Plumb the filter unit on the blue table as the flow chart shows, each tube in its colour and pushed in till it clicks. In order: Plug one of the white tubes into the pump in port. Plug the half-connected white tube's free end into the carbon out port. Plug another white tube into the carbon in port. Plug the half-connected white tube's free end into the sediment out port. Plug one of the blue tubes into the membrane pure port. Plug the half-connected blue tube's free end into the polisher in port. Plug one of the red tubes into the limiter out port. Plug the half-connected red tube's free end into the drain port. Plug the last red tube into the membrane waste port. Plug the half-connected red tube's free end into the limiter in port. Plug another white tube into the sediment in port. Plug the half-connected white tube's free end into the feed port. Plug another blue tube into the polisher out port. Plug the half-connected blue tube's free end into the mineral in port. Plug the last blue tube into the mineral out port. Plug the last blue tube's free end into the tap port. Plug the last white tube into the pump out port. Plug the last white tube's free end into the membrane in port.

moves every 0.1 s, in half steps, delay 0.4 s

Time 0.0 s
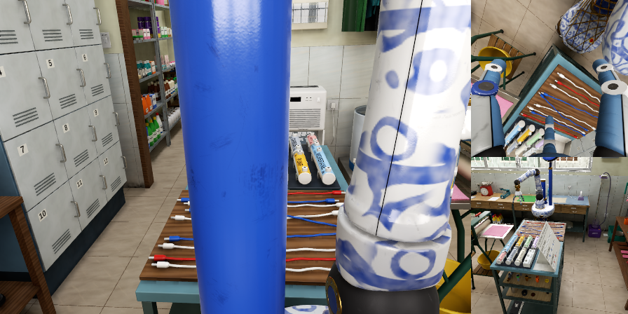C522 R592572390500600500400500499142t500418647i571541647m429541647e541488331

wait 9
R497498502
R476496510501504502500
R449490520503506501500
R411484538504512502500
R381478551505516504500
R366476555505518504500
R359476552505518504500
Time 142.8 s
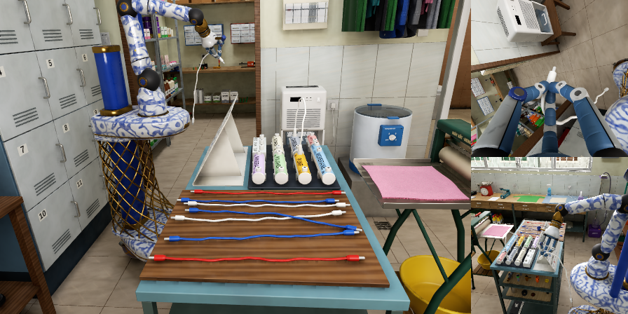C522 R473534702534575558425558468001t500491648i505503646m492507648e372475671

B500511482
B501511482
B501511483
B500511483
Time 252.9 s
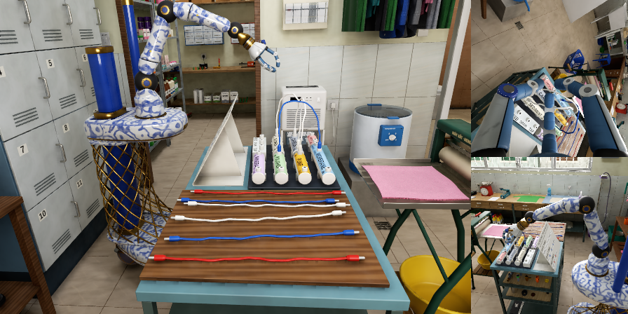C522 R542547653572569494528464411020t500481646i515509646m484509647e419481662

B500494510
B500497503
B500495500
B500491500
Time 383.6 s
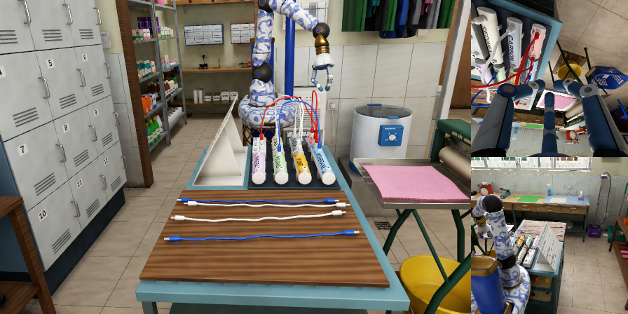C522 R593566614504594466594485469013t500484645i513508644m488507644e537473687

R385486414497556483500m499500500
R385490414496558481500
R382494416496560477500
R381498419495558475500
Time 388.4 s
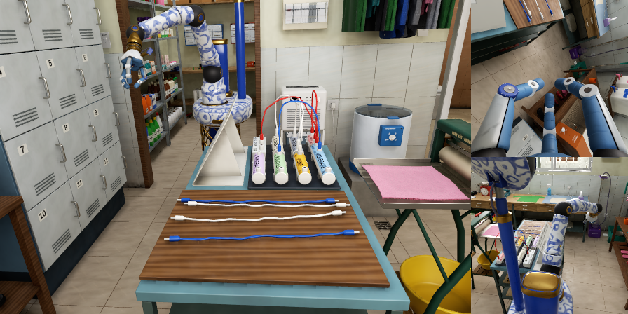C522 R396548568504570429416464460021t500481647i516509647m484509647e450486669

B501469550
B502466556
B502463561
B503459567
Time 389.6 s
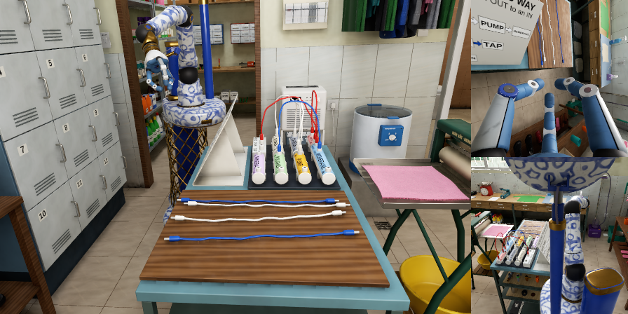C522 R435548548537570439444464426021t500481647i516509647m484509647e437486662

B505446587
B504445588
B504447586
B504447586
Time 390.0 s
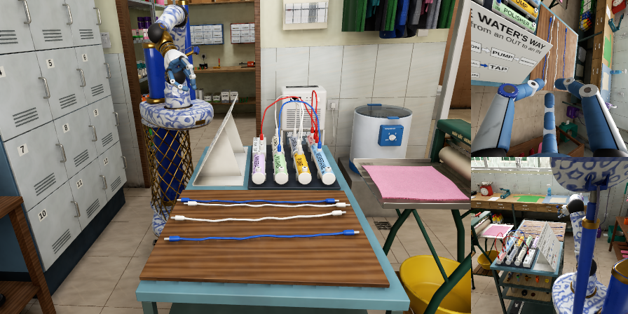C522 R458548545551570450464464414021t500481647i516509647m484509647e432486656

B504450581
B503451579
B503453576
B503455572
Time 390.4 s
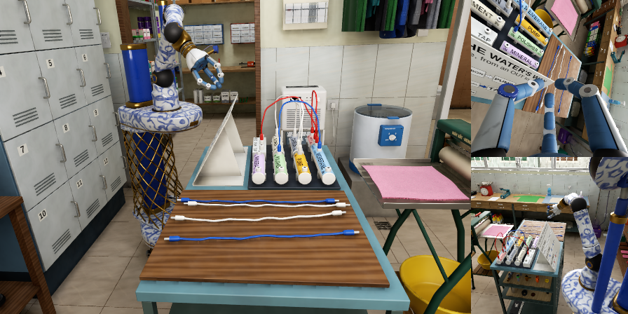C522 R482547548562570464487464408021t500481647i516509647m484509647e428486649

B503458567
B503461564
B502464559
B501468552
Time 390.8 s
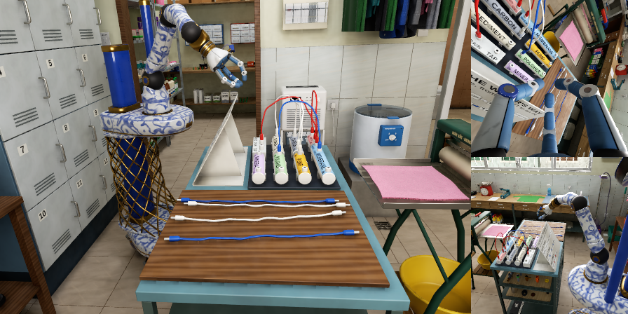C522 R502548555568570479508464407021t500481647i516510647m484509647e426486642

B501472546
B501475540
B501479533
B500483526
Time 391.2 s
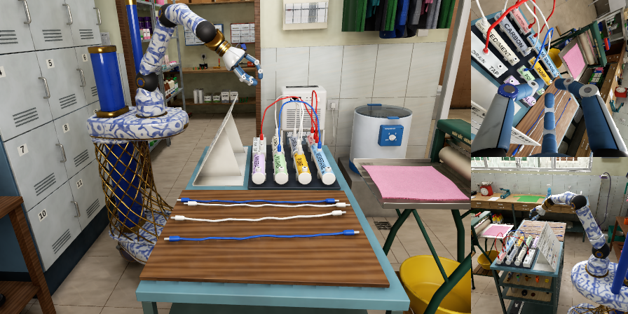C522 R516548565571570492525464410021t500481647i516509647m484509647e427486636

B500488520
B500493512
B500497505
B500496501
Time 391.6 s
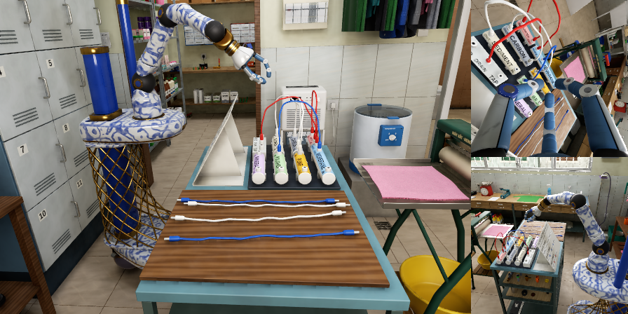C522 R524548571572570500535464413021t500481647i516510647m484509647e427486632

B501490500
B502482500
B502475500
B503469500
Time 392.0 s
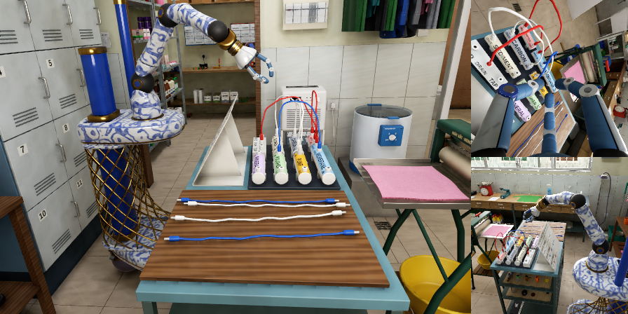C522 R526548574571570502537464414021t500481647i516509647m484509647e427486631

B503462500
B504456500
B504451500
B505446500
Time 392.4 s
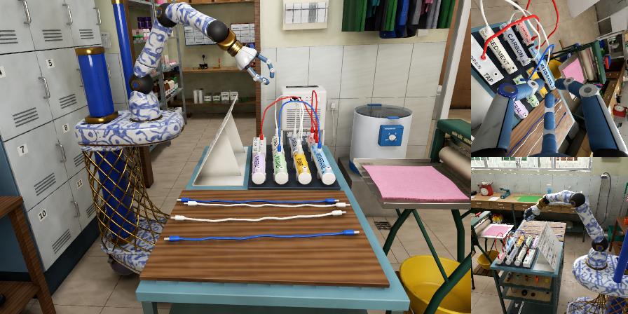C522 R526548565571570502537464414021t500481647i516509647m484509647e427486624

B505442500
B506439500
B505438500
B506436501
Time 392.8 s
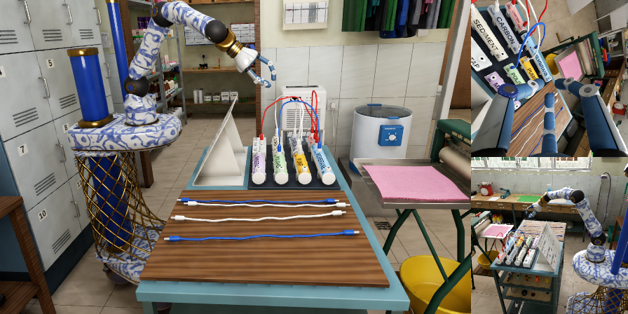C522 R526548547571570502537464414021t500481647i516509647m484509647e427486607

B506436501
B505438500
B505438500
B505441500
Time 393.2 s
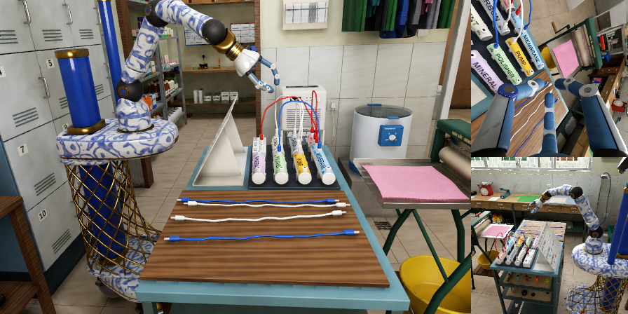C522 R525548521571570502537464414021t500481647i516509647m484509647e427486581

B505444501
B504450501
B504454500
B504461500
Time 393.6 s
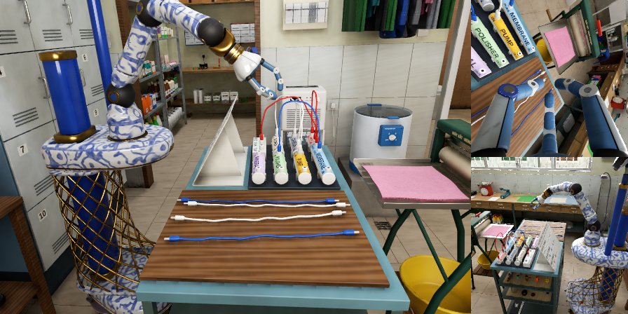C522 R525548495572570502537464414021t500481647i516509647m484509647e426486555

B503466500
B502473500
B502480500
B501488500
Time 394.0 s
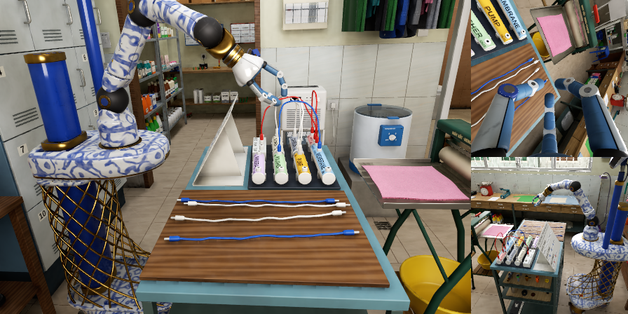C522 R525548474572570502538464414021t500481647i516510647m484509647e426486534

hold
hold
hold
hold
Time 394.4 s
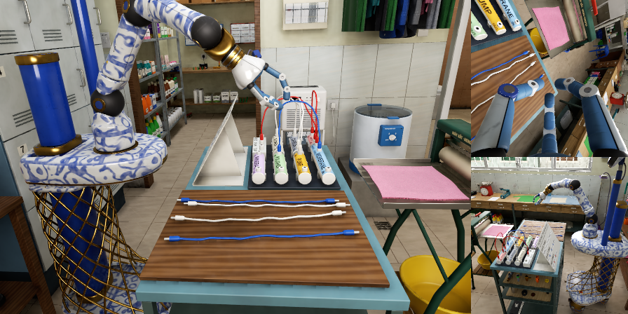C522 R525548464572570502538464414021t500481647i516510647m484509647e426486522

hold
hold
hold
hold
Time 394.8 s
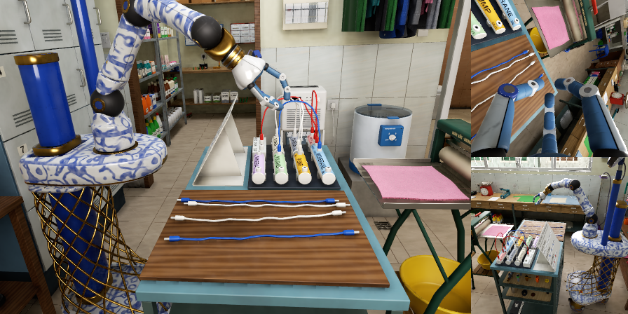C522 R525548464571570502538464415021t500481647i516509647m484509647e426486521

R509520499
R519544501
R535576500
R546600499
R552616498500498500500
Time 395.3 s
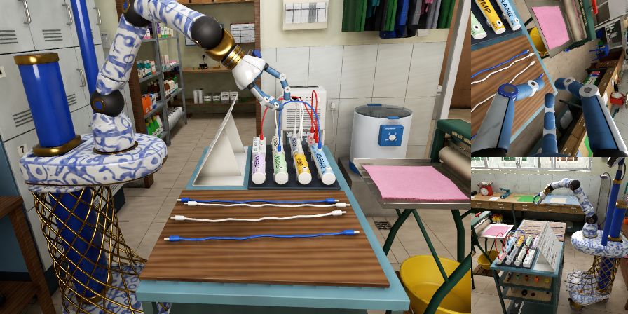C522 R525548464572570502538464415021t500481647i516510647m484509647e426486521

R554620497
R555622498
R553620499499500498500e558576473
R552620498500500496500e554582473
